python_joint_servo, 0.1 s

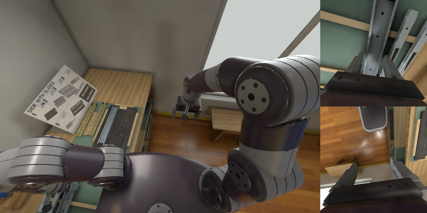R joints -24 8 13 120 0 40 24, 344 -60 333, 0 0 -100, 0 100 0, 94. L joints 106 38 50 86 0 6 -102, -27 500 58, 0 1 -100, -6 100 1, 58. Torso joints 806. Base. Camera 10 13 890, 55 8 -83, 15 -99 0
right.servo_j([-0.421, 0.145, 0.220, 2.087, 0.001, 0.691, 0.420])
right.gripper.move(0.094)
left.servo_j([1.844, 0.655, 0.872, 1.507, 0.002, 0.098, -1.781])
left.gripper.move(0.058)
torso.move(0.806)
base.move(0.000, 0.000, 0.000)

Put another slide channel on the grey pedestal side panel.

left.servo_j([1.843, 0.684, 0.877, 1.486, 0.001, 0.082, -1.780])
